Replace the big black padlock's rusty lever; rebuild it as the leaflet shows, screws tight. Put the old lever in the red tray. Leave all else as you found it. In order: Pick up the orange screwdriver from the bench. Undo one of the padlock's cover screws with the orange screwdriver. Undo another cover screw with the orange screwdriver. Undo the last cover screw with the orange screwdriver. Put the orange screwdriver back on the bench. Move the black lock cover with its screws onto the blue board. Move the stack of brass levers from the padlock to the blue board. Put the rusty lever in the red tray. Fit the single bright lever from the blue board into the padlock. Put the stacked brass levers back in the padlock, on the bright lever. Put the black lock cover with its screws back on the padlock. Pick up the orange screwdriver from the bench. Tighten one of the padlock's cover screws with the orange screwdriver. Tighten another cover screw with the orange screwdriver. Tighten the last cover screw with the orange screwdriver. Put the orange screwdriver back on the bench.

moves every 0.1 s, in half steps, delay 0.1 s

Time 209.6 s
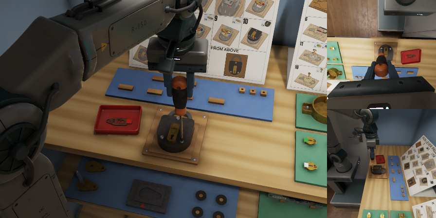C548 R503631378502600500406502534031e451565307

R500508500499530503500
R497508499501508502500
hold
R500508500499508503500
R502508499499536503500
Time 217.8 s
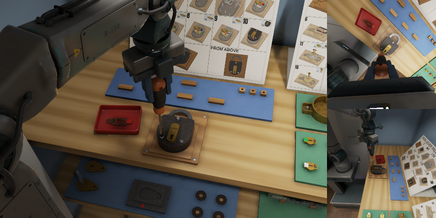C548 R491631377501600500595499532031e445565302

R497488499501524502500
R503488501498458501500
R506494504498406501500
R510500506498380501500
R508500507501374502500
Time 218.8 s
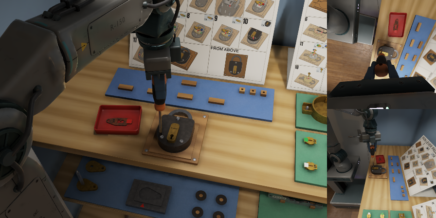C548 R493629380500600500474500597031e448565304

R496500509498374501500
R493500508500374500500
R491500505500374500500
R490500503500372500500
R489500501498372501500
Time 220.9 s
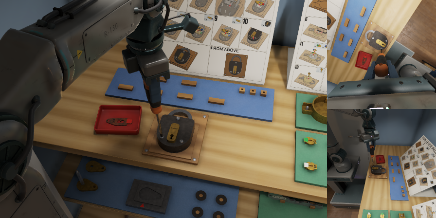C548 R488631379500600500535500406031e449565299

R497506508498600501500
R500506509498626501500
R502506508500628500500
R505506509500628500500
R506506508498628501500
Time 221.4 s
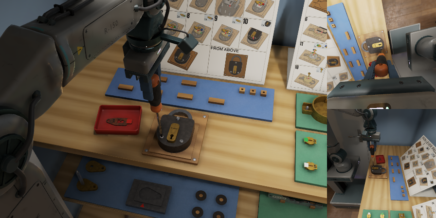C548 R488631381501600501442501419031e448565302

R508506507498630501500
R509506504498630501500
R509506500500628500500
R510506497501628502500
R509506495501630502500
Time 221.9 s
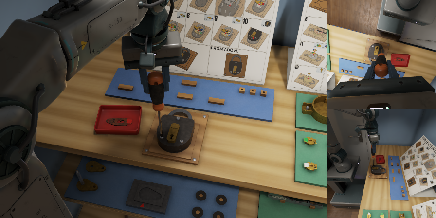C548 R491631382501600501401501516031e448565304

R507506496499630503500
R506506495498628501500
R504506491499628503500
R502506490501628502500
R501506488501630502500
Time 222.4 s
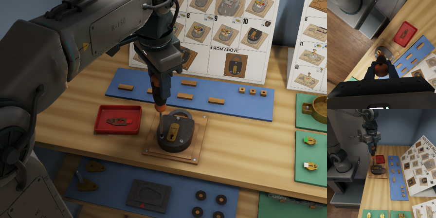C548 R493631380501600500471500596031e448565304

R497506490501630502500
R497506490499628503500
R494506492499628503500
R492506493501628502500
R490506494500628500500
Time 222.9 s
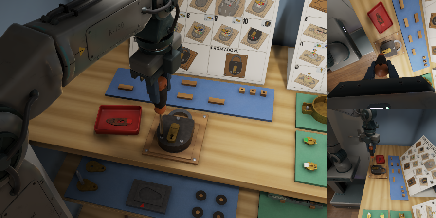C548 R492631378501600500573499569031e446565302

R489504496500620500500
R493496499501580502500
R497488499501526502500
R503488501499458503500
R506494504498406501500
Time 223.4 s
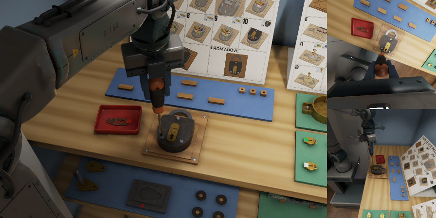C548 R491629377500600500595500531031e445565301

R510500506500380500500
R508500507500376500500
R506500508500374500500
R503500510498374501500
R501500511498374501500
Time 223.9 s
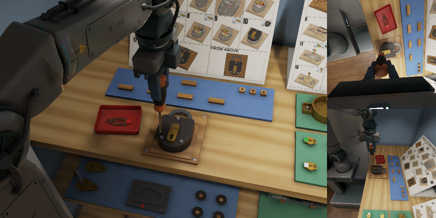C548 R493629379500600500518500598031e447565303

R498500510498374501500
R498500510501374502500
R496498509501374502500
R495498507500374500500
R491500505500372500500
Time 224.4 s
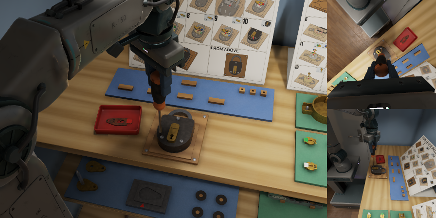C548 R492629382500600500420500560031e449565304

R490500503498372501500
R489500501498374501500
R490500498500374500500
R491500496501374502500
R491498496500374500500
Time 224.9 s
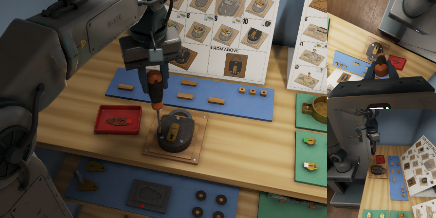C548 R489629381500600500411500455031e449565303

R493500495500374500500
R495500491500374500500
R496500488498374501500
R497498490498374501500
R500500491500382500500
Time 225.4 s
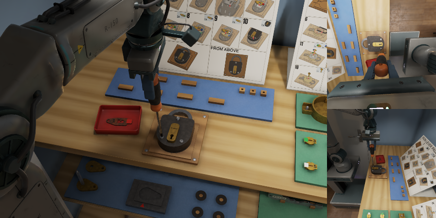C548 R488629379500600499501499400031e449565300

R501506493501422502500
R501514497500468500500
R500514500500494500500
hold
hold
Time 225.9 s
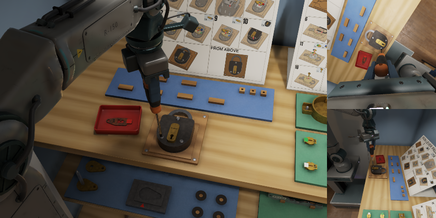C548 R488630378500600500535500406031e449565299

R501512502
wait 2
R501502502
R501494502
R501492502
R503496501
R503506501
